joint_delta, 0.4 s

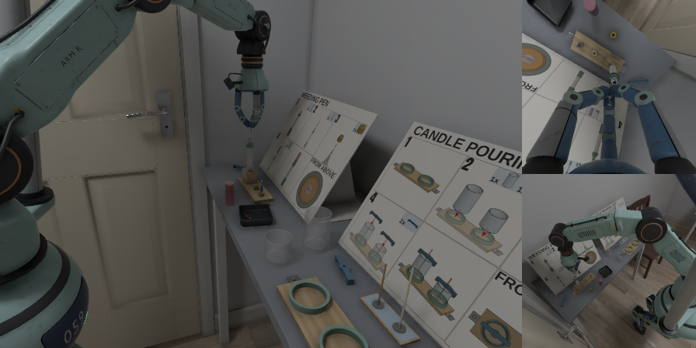R joints -51 36 64 -7 74 -54, 380 462 1018, -1 0 -100, -28 96 0, 1, tips 0 -8 146, 8 4 146, -7 5 146. Torso joints 235. Base. Camera 336 -452 1230, 7 92 -38, 100 -7 1

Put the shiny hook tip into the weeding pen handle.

R493515490500495507499t500508496i490495494m510494494
